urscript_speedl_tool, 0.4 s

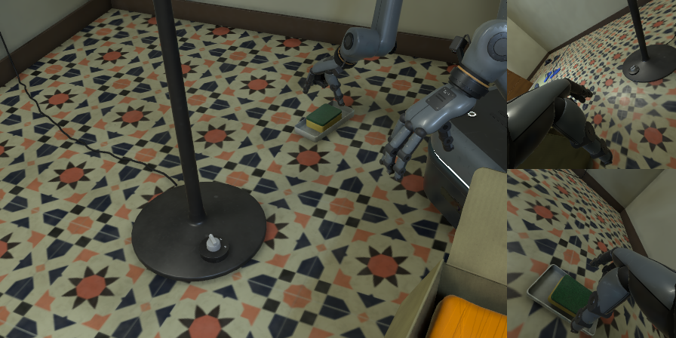R 148 923 1428, 3 100 3, -73 0 69, 71, tips 17 -12 122, 29 105 124, 6 45 78, -13 40 73. L 250 652 808, 0 100 0, 94 0 35, 96, tips 17 13 122, 29 -106 123, 6 -107 125, -18 -107 121. Camera 1026, -4 64 77, 100 6 0

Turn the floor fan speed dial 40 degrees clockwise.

speedl(in_tool([0.029, -0.009, -0.003, 0.00, 0.00, -0.04]), a=5) # right
rq_move(67) # right
set_thumb([0.000, 0.000, 0.000]) # right
set_index([0.000, 0.000, 0.000]) # right
set_middle([0.000, -0.001, -0.003]) # right
set_ring([0.001, 0.003, -0.010]) # right
speedl(in_tool([0.000, 0.000, 0.000, 0.00, 0.00, 0.00]), a=5) # left
rq_move(0) # left
set_thumb([0.000, 0.000, 0.000]) # left
set_index([0.000, 0.000, 0.000]) # left
set_middle([0.000, 0.000, 0.000]) # left
set_ring([0.000, 0.000, 0.000]) # left
